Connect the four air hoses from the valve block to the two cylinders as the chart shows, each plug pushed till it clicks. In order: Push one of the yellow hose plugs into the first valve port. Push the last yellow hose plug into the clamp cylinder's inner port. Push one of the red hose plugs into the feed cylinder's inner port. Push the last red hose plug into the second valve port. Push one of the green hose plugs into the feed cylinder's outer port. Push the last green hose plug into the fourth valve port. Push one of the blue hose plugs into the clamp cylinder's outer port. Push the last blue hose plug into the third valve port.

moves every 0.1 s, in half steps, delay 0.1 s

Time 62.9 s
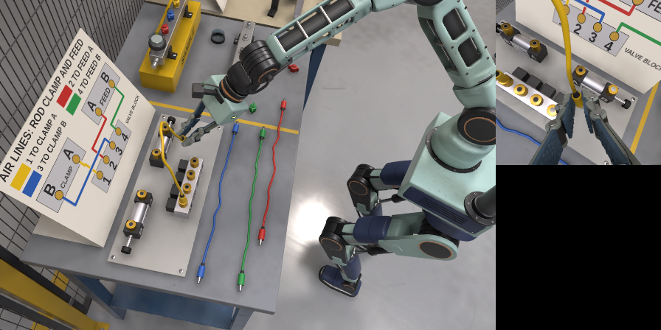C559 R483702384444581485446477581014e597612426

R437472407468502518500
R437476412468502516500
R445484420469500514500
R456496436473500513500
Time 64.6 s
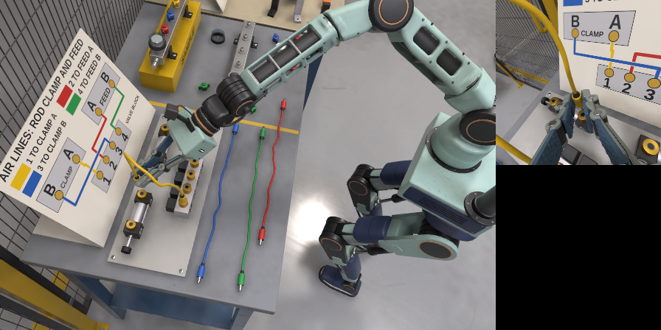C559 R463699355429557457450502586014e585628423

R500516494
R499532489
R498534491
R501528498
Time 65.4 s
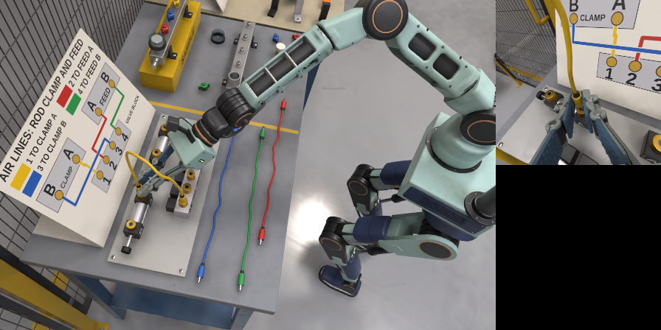C559 R463708353429556457449502586014e583630420

R498528499
R500530500
R498536499
R498540499
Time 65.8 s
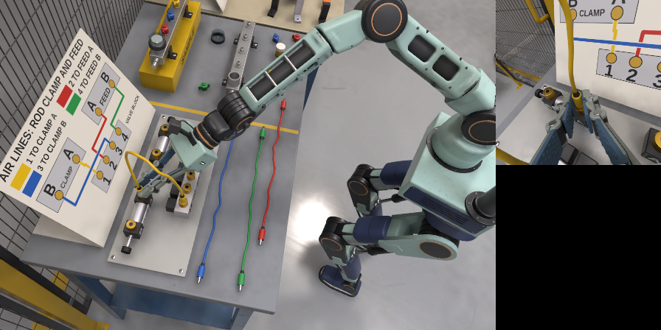C559 R463710353428555457449502586014e582631419

R498534499
hold
hold
R498518499
R498504499
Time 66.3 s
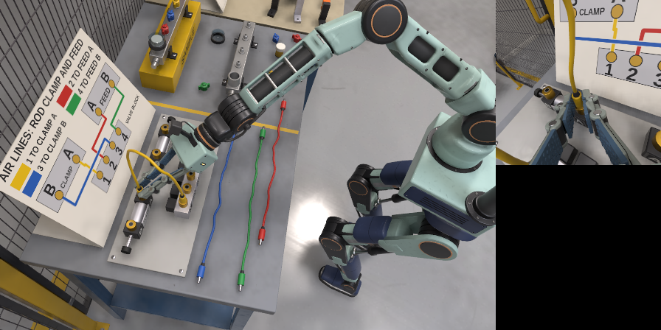C559 R463711353428554457449502586014e582631418

R498500499
hold
hold
R498500499500500500514
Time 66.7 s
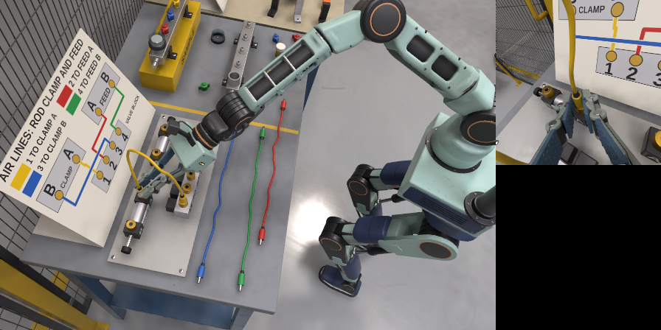C559 R463711353429557457449502586014e582631419

R498500499500500500512
hold
hold
hold
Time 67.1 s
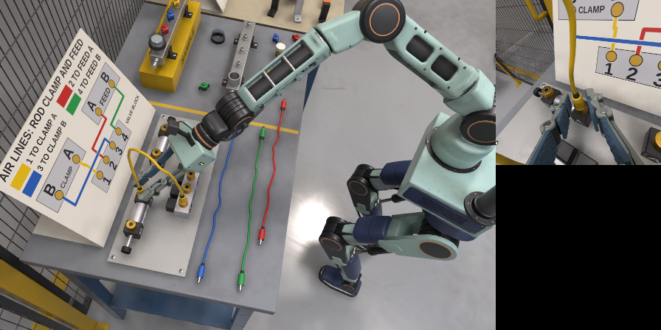C559 R463711353429557457449502586026e582631419

hold
R521480514519494497505
R545462531541488495500e534430489
R565460556551490489500
R576480575554494484500
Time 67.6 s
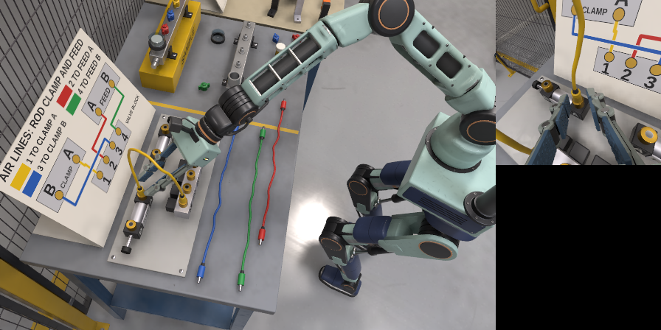C559 R467706357432563463446490583032e586624418

R580492591557498483500
R582498592553498482500
R587506589552496479500
R593512584550494477500
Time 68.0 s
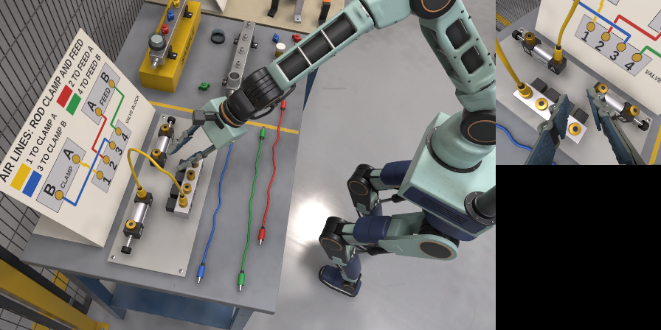C559 R485704374441580490441465572032e597607414

R597516575547492474500
R603520570545490471500e527472478
R603522570544488469500e522478479
R602520566543486464500
